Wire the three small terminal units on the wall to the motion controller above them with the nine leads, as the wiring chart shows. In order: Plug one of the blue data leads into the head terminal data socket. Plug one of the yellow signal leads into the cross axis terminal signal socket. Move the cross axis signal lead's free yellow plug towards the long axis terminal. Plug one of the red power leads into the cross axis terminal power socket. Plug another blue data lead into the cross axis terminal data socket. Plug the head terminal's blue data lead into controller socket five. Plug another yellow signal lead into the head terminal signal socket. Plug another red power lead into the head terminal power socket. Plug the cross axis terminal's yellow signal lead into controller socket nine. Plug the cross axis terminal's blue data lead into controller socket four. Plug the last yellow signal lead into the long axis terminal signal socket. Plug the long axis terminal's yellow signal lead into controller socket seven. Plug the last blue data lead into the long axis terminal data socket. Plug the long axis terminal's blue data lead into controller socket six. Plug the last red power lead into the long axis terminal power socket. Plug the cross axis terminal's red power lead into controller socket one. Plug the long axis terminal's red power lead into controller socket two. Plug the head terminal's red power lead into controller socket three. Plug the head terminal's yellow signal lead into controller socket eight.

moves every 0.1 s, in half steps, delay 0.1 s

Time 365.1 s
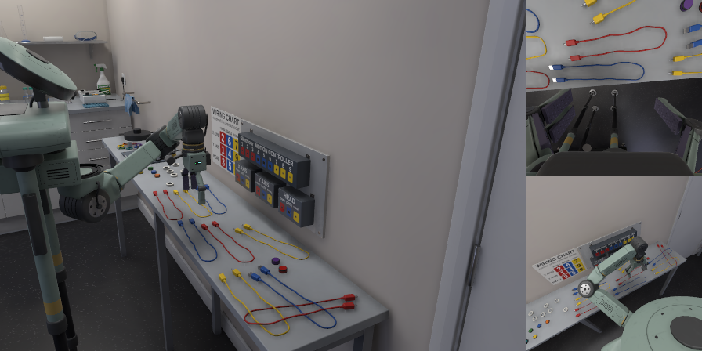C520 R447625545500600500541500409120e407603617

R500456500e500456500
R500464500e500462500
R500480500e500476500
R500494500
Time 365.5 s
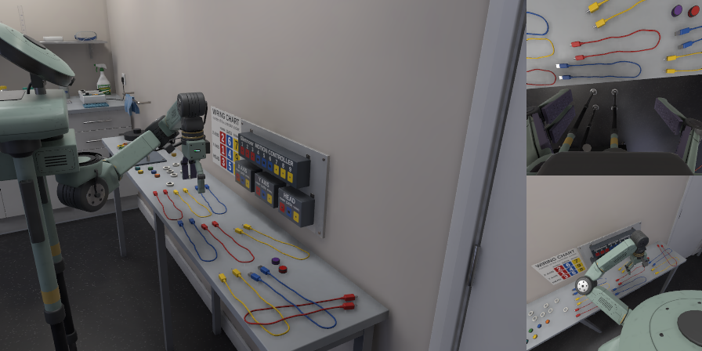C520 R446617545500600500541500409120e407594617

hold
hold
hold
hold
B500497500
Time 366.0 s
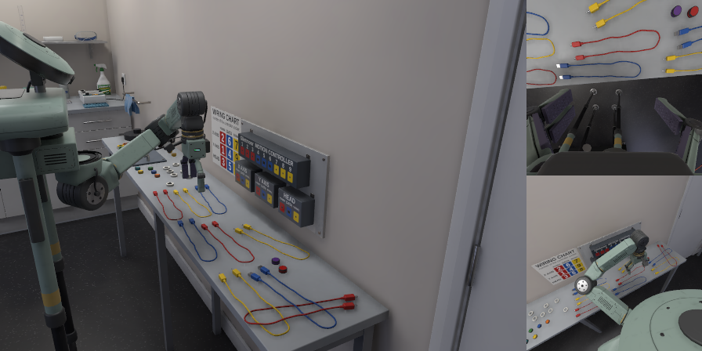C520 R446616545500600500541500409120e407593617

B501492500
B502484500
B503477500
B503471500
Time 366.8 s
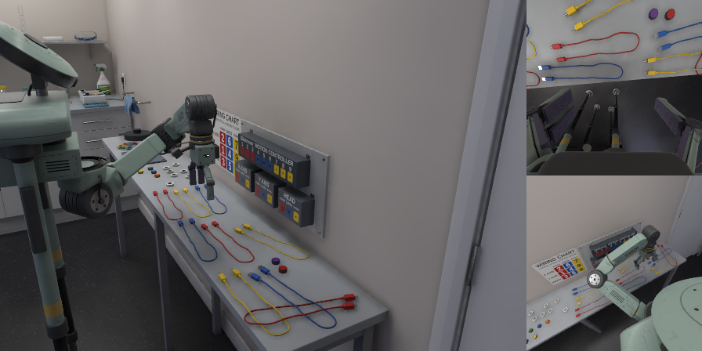C520 R456616529500600500541500409120e415593603

B504459500
B504461500
B504463501
B504467501
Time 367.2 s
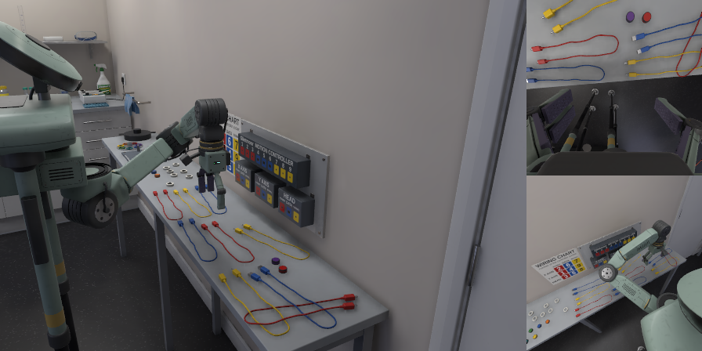C520 R465616514500600500541500409120e424593588

B503472500
B502478500
B501485500
B501492500
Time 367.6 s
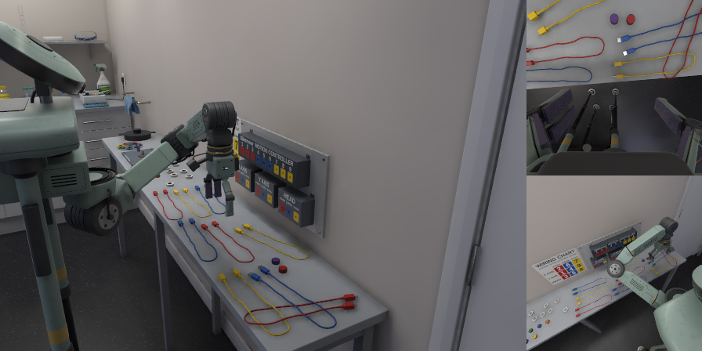C520 R470616505500600500541500409120e430593577

hold
hold
hold
hold
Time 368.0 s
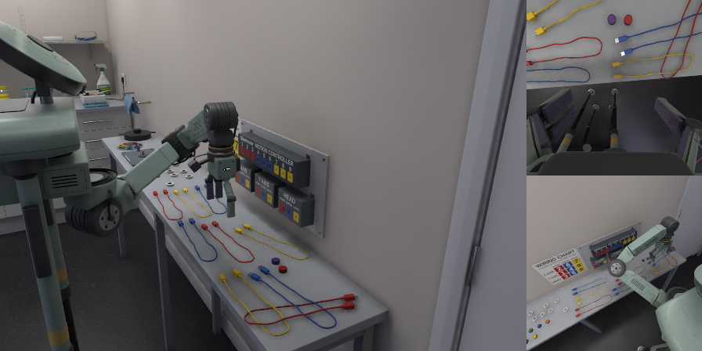C520 R471616504500600500541500409120e431593576

hold
R504502500499492502460e486480501
R511506501499480502460e475464500
R519510504498464503460e476464498
R526514503497450505460
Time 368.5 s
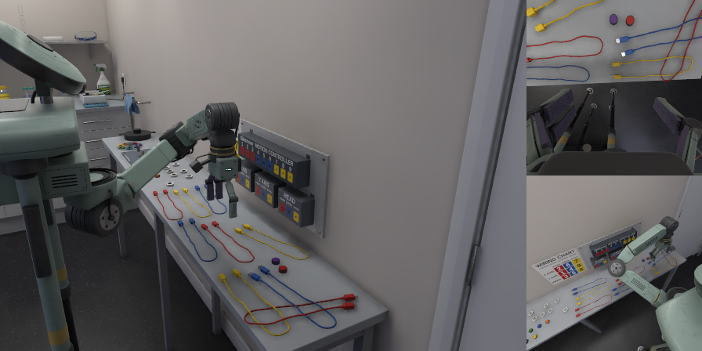C520 R472617504499600500547500412116e429589576

R532518504495438504460
R535520503496432503460e497492498
R537518504497428501460e499494497
R537516503498428499460
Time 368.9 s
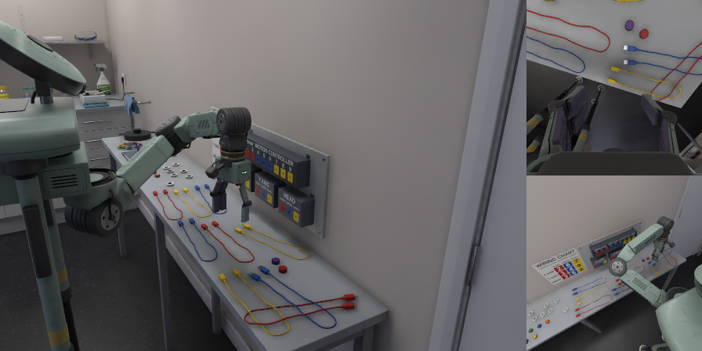C520 R478621505497600497579500438082e427585575

R536516502501428498460
R536516502505428498465e503478486
R538518501508428498500e523496483
R540520502512430500500e534504480
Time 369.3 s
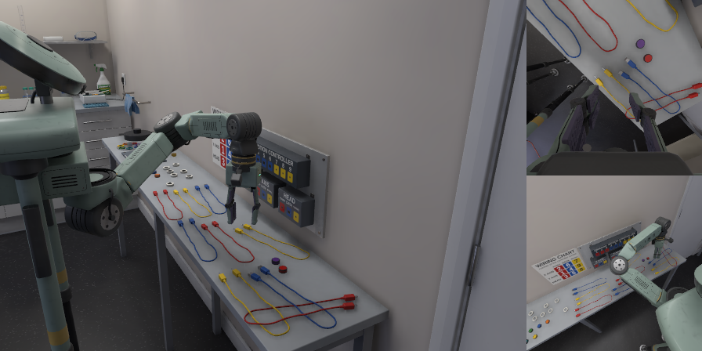C520 R486624505499600496599501486045e427582573

R543526501515432502500e540494470
R543532501519436504500e552504465
R544542499522444506500e558510462
R544552499520456509500
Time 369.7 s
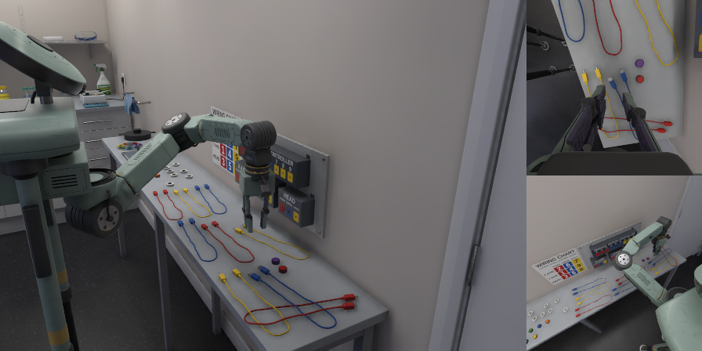C520 R494629505497600506594501534028e435582567

R539550499520468509500
R532544500516476509500
R521532500510484506500
R513520501507490504500
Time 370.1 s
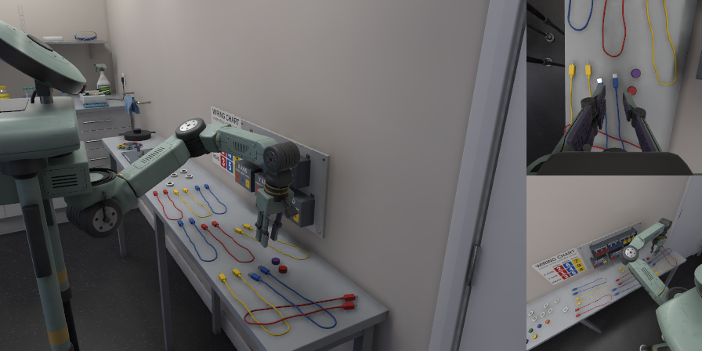C520 R502639505487598518582501557028e447584558

R507510499
hold
hold
hold
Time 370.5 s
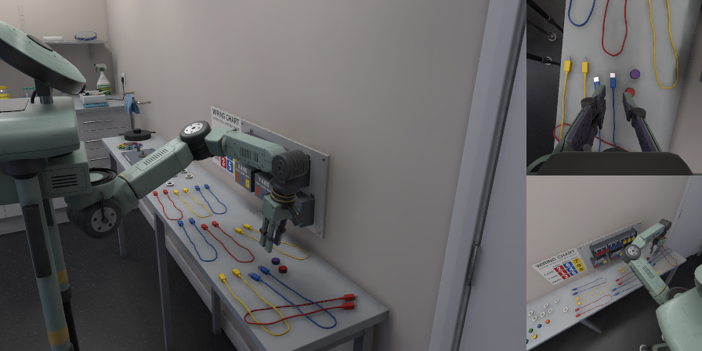C520 R504642505484597520579500561028e449585556

hold
R495512504500498500500
R491528509500496500500
R488554509502494501500
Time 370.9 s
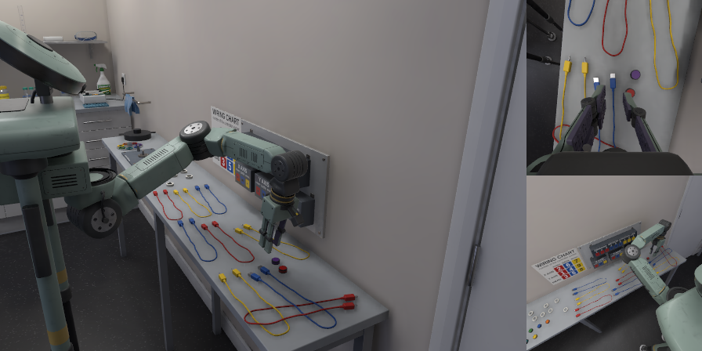C520 R504644506484597520579500562028e449585556

R490570506500494500500
R494576503
R498566503
R499558502
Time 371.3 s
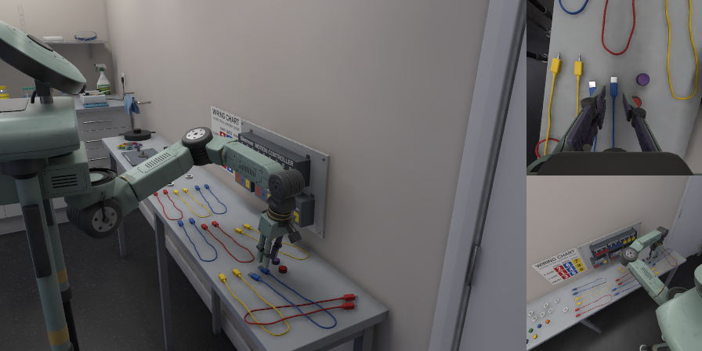C520 R502657507483597520577500564028e449590559

R500544500
R500530500
R500518500
R500516500
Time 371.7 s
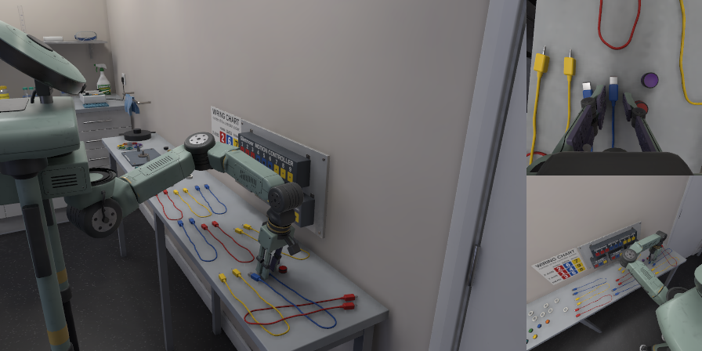C520 R502665507483597520577500564028e450595560

hold
hold
R502514501503500499500
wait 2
R502514501503500499471
hold
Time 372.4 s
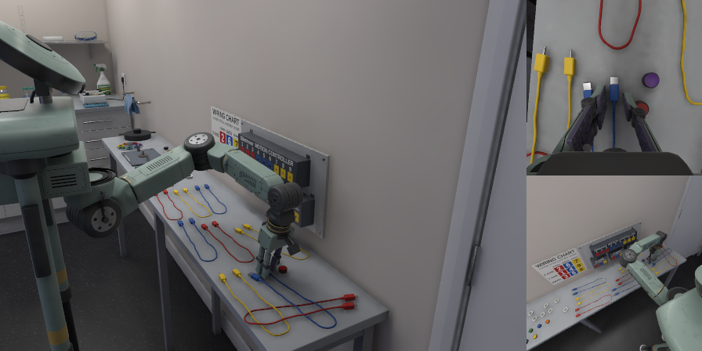C520 R502665507483597519577501564028e450595560

hold
hold
hold
hold
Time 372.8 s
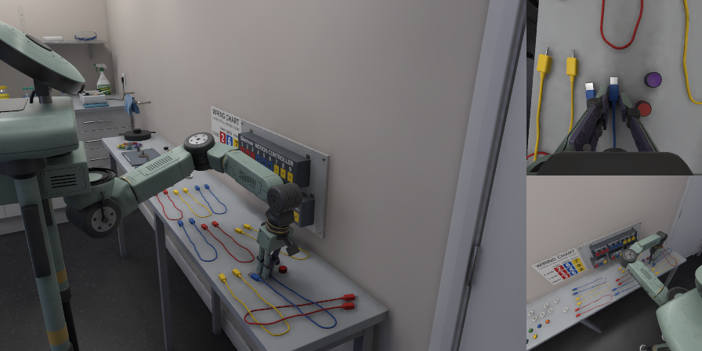C520 R501665506483597519577501563015e450595560

hold
hold
hold
hold
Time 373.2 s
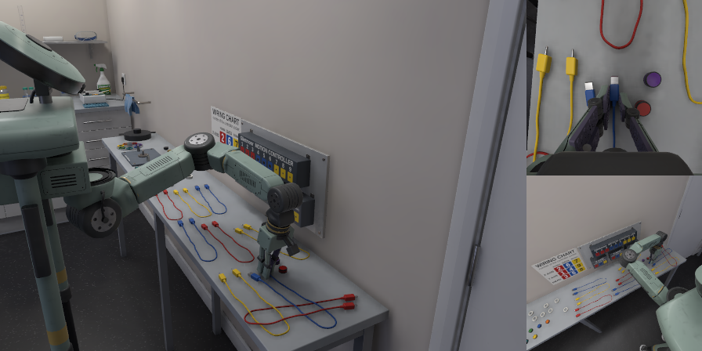C520 R501665506483597519577501563014e451595560

R506498506
R503478506501500498500
R499442506499514497500
R492410509497530498500
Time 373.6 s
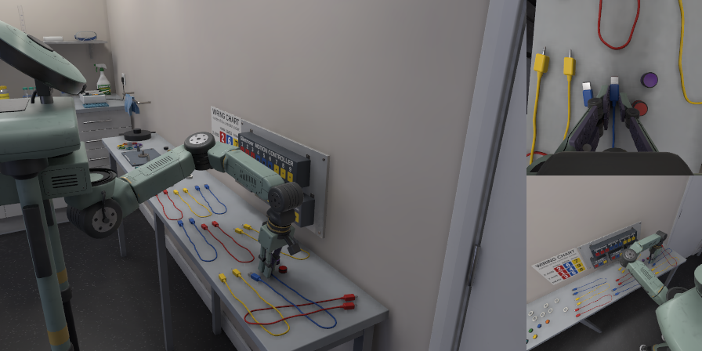C520 R502664507484597520577500564014e450594560

R489398515493550496500
R487402520490564497500
R483412522490572497500
R482422524493574501500
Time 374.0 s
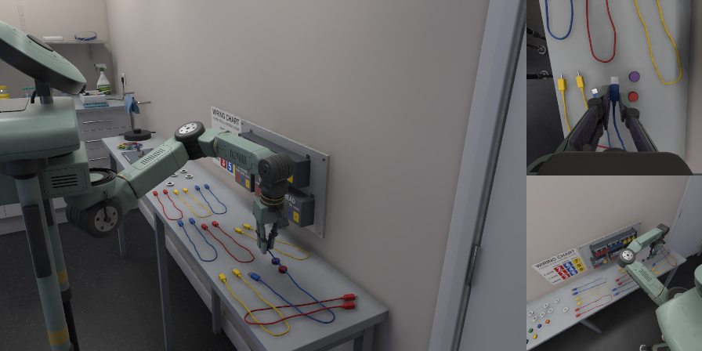C520 R500644510493598519593500536014e442586564

R480434523497576501500
R477448524500574500500
R473464524504574500500
R472478526506572501500
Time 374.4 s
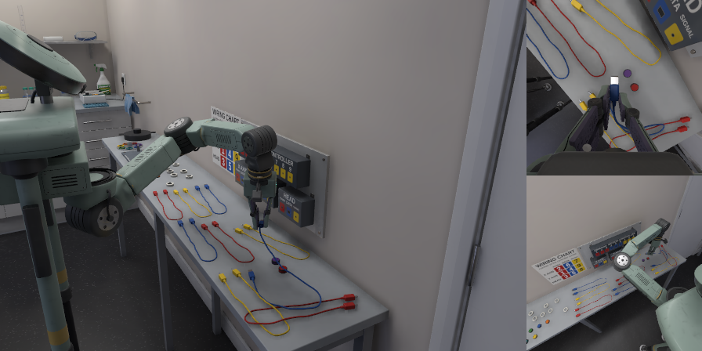C520 R496630515504598517599499483014e434585570

R470492529507574499500
R472504534506572497500
R480518548506570494500e429524545
R494530561505566496500e427530544
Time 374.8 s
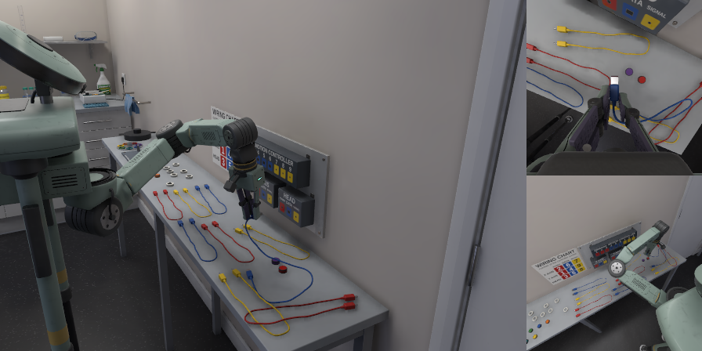C520 R490627521514598517577500436014e425590578

R519536561504548497500e454540534
R544534552501526498500e488536516
R554526542e510522503
R549514532
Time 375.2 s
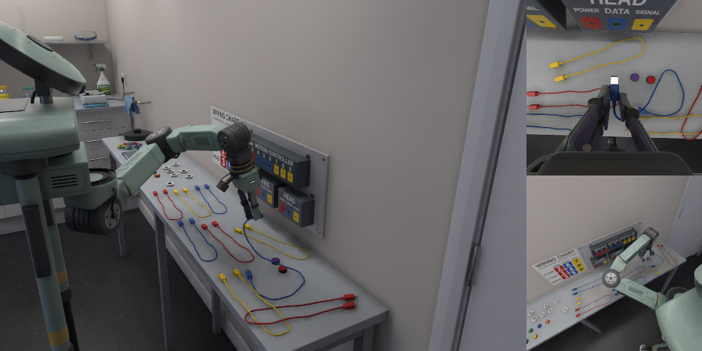C520 R493634532522597513551500414014e415597585

R537504521501500498500
R524500514
R510500506
R503500502
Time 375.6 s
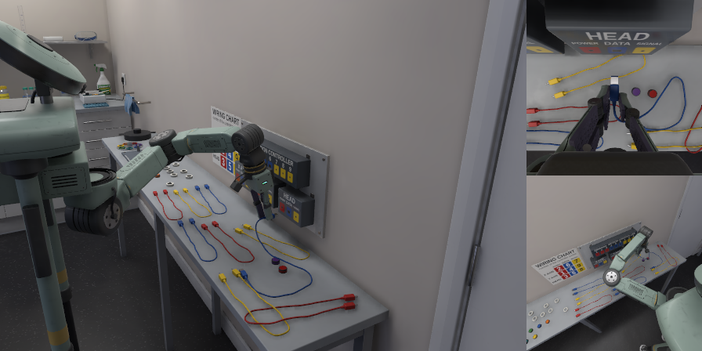C520 R501636538522597512550500413014e418598584

hold
hold
hold
R514498503
R527494508501500503500
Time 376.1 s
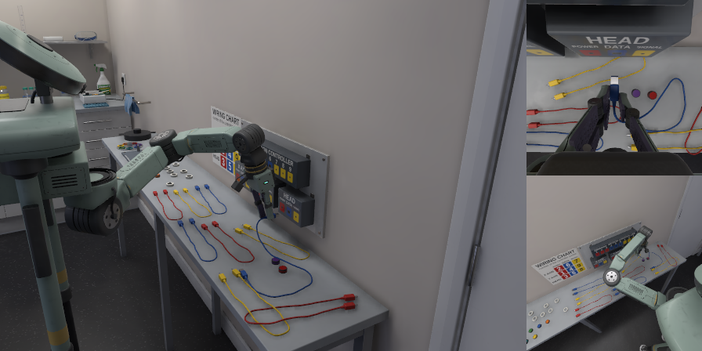C520 R502636538522597513550500413014e418598584

R530496512
R527498513
R521500512
R517500510
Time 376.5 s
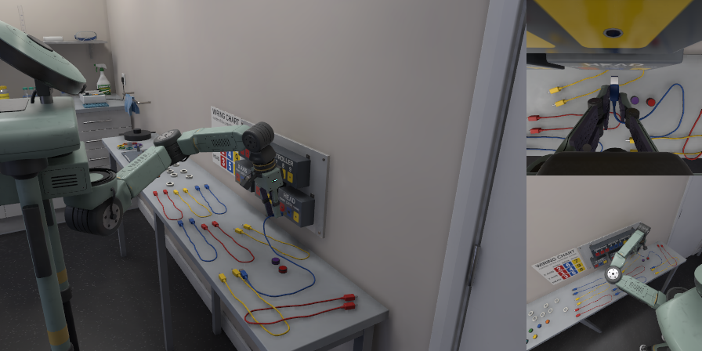C520 R508635540521597513550501413014e422598582

R512500507
R510500506
R509500505
R507500504
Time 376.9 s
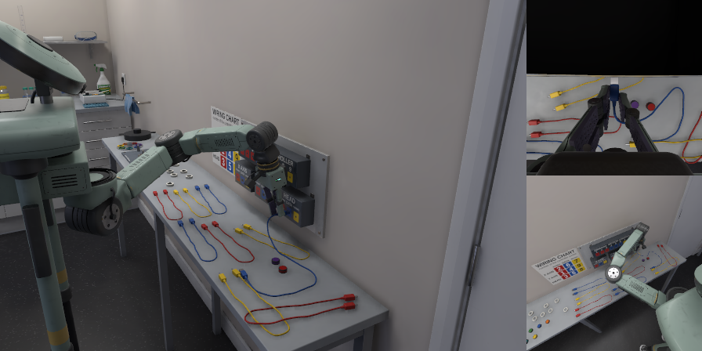C520 R510635542521597513550501413014e423598582

hold
R503500502
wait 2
R512500507500500496500
R519502511
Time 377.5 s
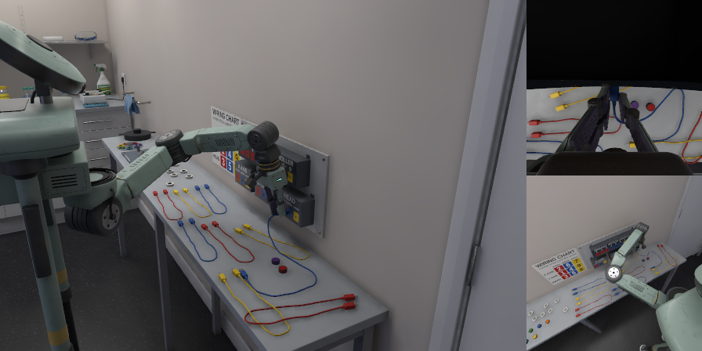C520 R510635542521597513550501413014e424598581

R517500510502500497500
R517502507
hold
hold
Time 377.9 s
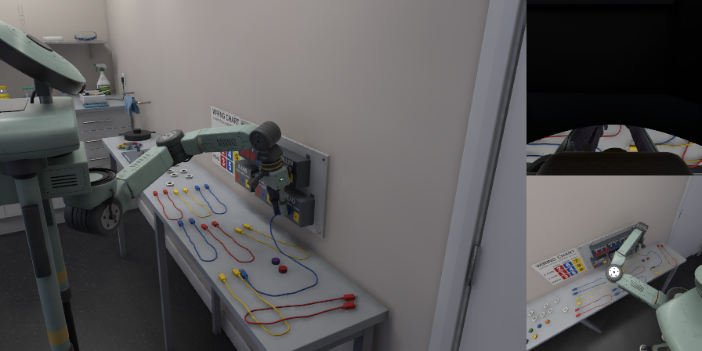C520 R512635543521597513550501413014e425598581

hold
R503500502501500498500
R498500499
R497500498
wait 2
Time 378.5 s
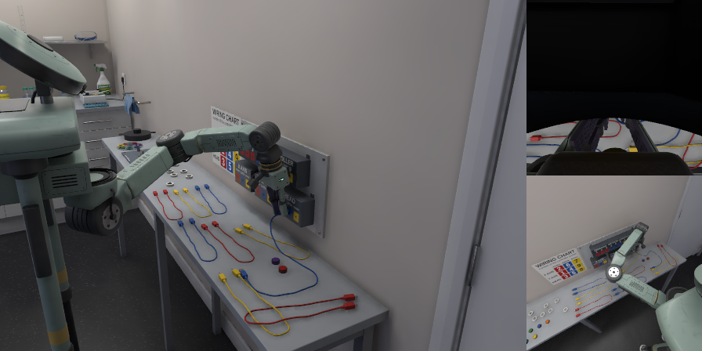C520 R512635543522596514550501413014e424598581

R498500499499500502514
hold
hold
hold
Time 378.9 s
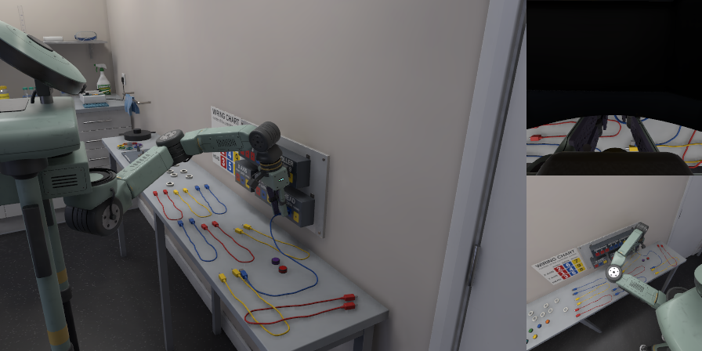C520 R512635543522597514550501413020e424598581

hold
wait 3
R495484497
R486466492498500499500
R466446483500498496500
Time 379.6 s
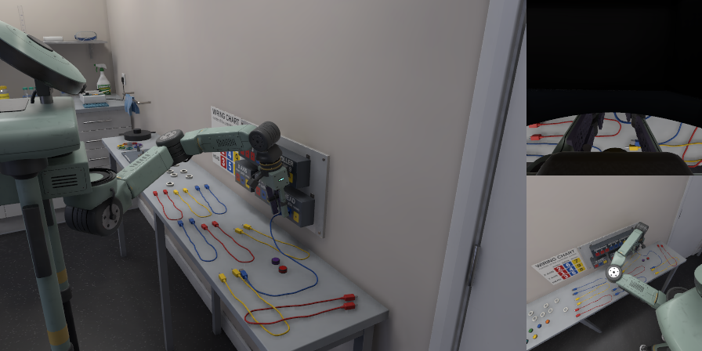C520 R512634543522597514550501413028e424597581

R441444474502492497500
R411458478501470498500
R392484488499446502500
R392506501494430506500
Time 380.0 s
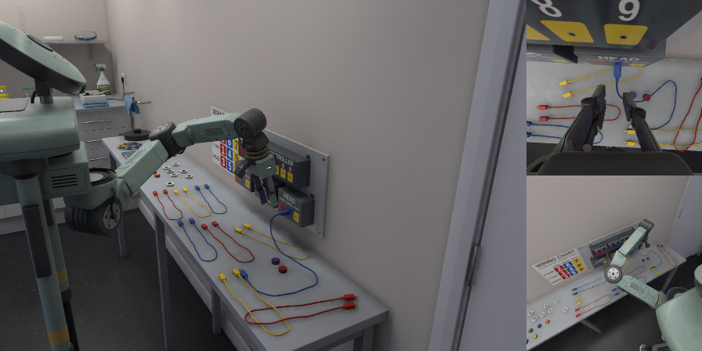C520 R500624538523596516557500418028e418591582

R404514512491426509500
R428516526489426508500
R447516537490422506500
R473512549490424506500
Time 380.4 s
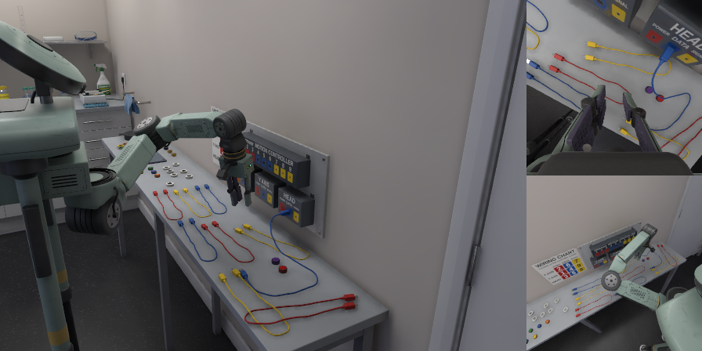C520 R481626541511597520590499456028e406587584

R491510561489424503500
R510508572490426501500
R521506576494426499500
R529508578498426499500
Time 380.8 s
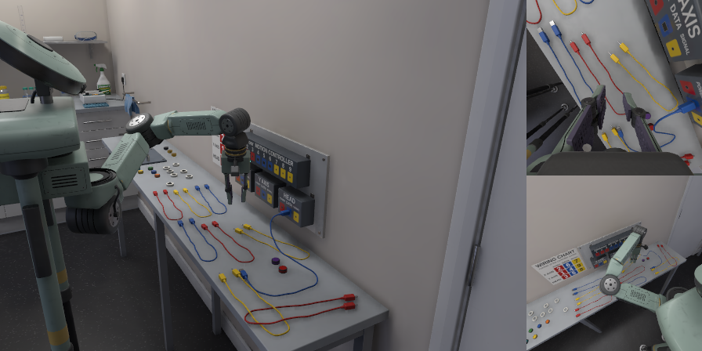C520 R478628553499599515600500509028e400585585

R529514576503430499500
R526526568512438495500
R523538557520448493500
R519544540524462495500
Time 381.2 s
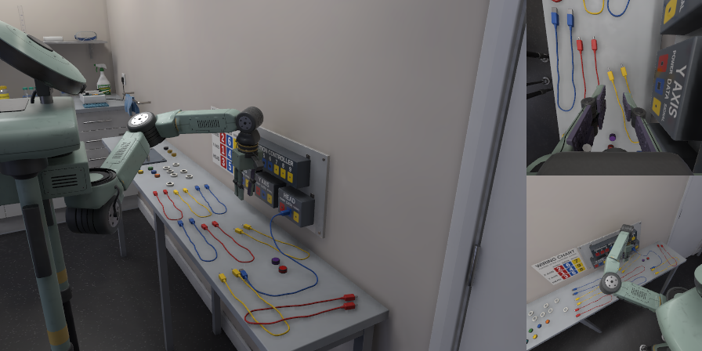C520 R484631568493599514583498556028e402584584

R513544530523472497500
R510534519517480498500
R505522512510488499500
R503512506504494500500
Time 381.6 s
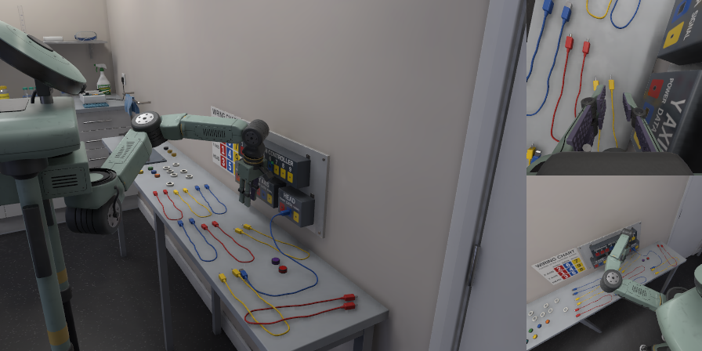C520 R486640575491596526568487572028e405584583

hold
hold
hold
hold
R500514500
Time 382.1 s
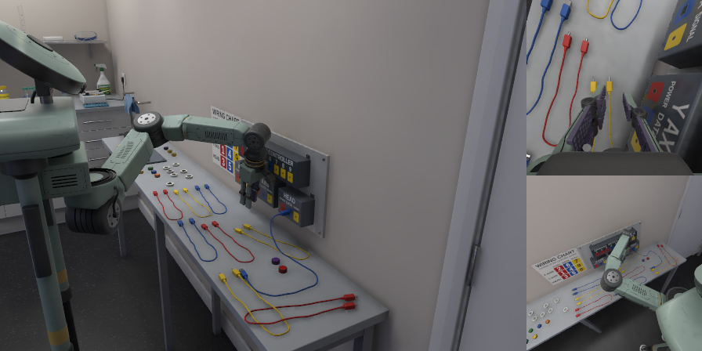C520 R487641576490596527566486574028e406584582

R500530500
R500554500
R502568501
R501574498
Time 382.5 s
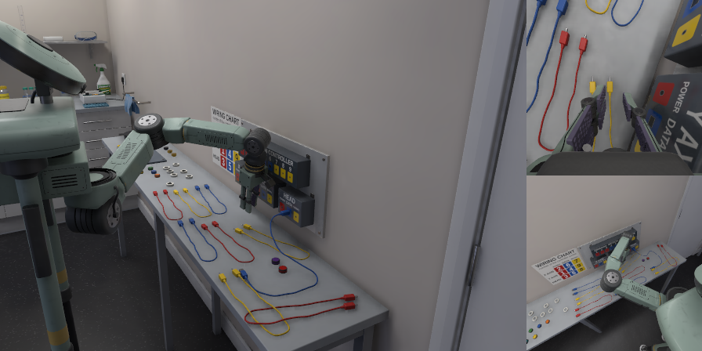C520 R487647576490596528566486574028e406586584

R500564500
R500554500
R500542500
R500528500
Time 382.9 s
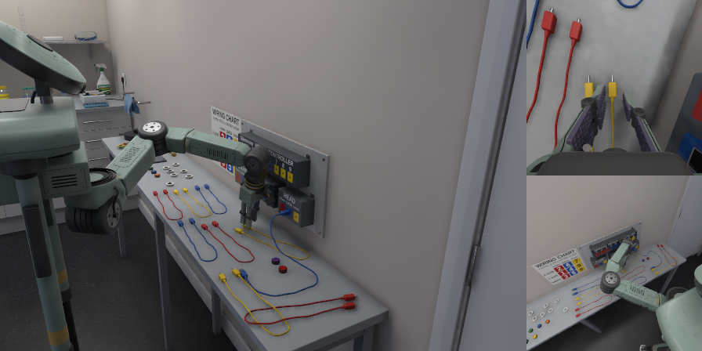C520 R487661576489596527566486574028e408592586

R500518500
R500510500
hold
hold
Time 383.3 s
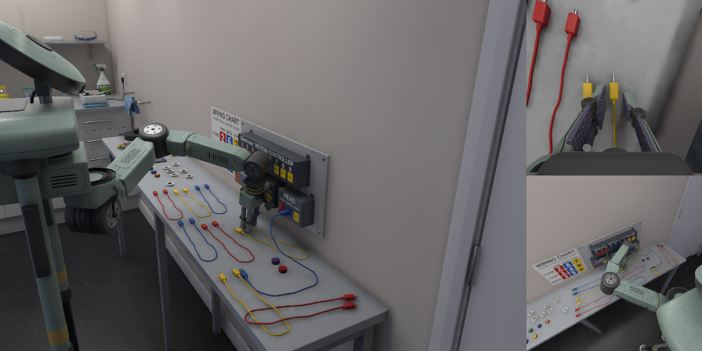C520 R487664576490596527566486574028e408594586

hold
hold
R500510500502498501472
hold
hold
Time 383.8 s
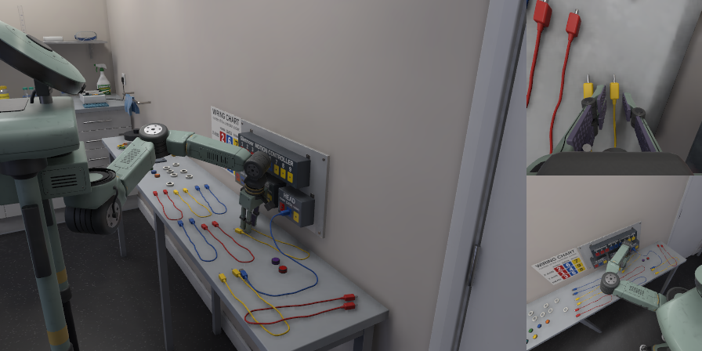C520 R487664576489596527566486574025e408594586

R503508504501500498500
hold
hold
hold
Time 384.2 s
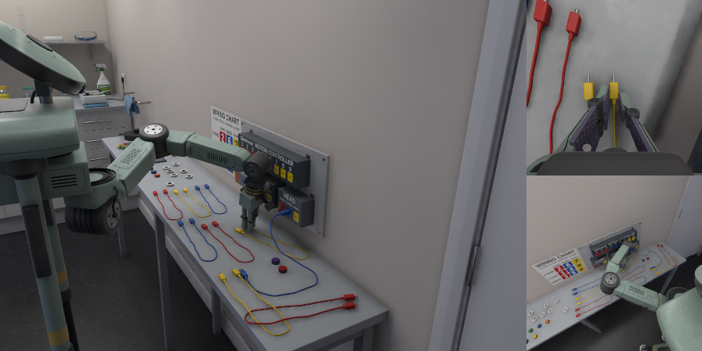C520 R487664576489596527566486574014e408594586

hold
hold
hold
R501490503
R500468500500504500500
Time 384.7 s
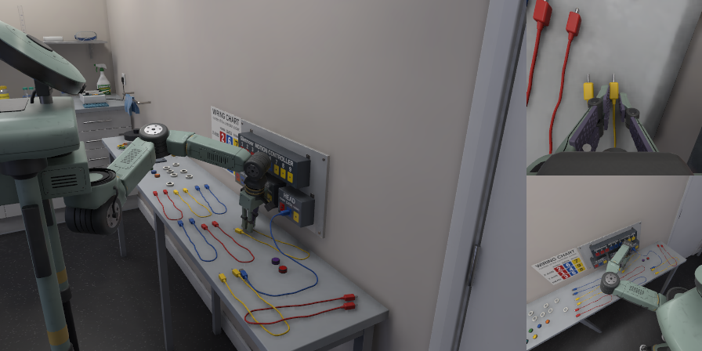C520 R487664576489596527566486574014e408594586

R492432493494518503500e484478496
R483404486488536509500e475472495
R479396481485556515500
R479406479487570515500
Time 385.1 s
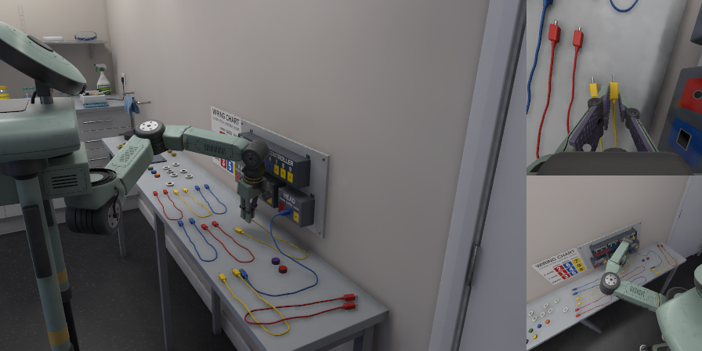C520 R485652574491596525575490565014e405590585

R482412479491578511500
R481422476497578505500
R478436474501578503500
R475452470502578501500
